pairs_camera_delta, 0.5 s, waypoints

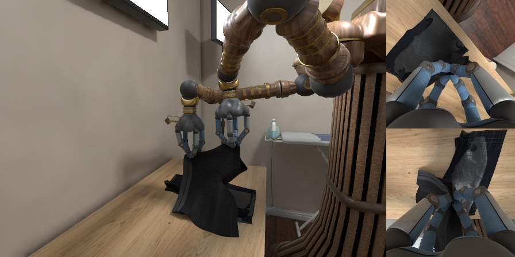R -12 113 899, 1 99 16, 91 -8 41, 0, tips 0 -3 178, 19 2 175, 1 17 177, -12 -1 175. L 167 60 815, 13 99 12, 93 -8 -35, 4, tips 0 8 177, 10 0 176, -3 -16 173, -12 -6 176. Camera 465, -2 -99 -16

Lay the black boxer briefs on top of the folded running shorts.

R: position x=+44 y=+95 z=+109 rotation rx=+0.3 ry=+0.0 rz=-0.3 grip=-1 thumb thumb_x=+0 thumb_y=+30 thumb_z=-23 index index_x=-33 index_y=-2 index_z=-24 middle middle_x=+0 middle_y=-40 middle_z=-32 ring ring_x=+36 ring_y=+1 ring_z=-29 | L: position x=+58 y=+126 z=+145 rotation rx=+0.3 ry=-0.3 rz=+3.6 grip=-4 thumb thumb_x=+0 thumb_y=-27 thumb_z=-20 index index_x=-38 index_y=+0 index_z=-32 middle middle_x=+3 middle_y=+30 middle_z=-22 ring ring_x=+36 ring_y=+6 ring_z=-30
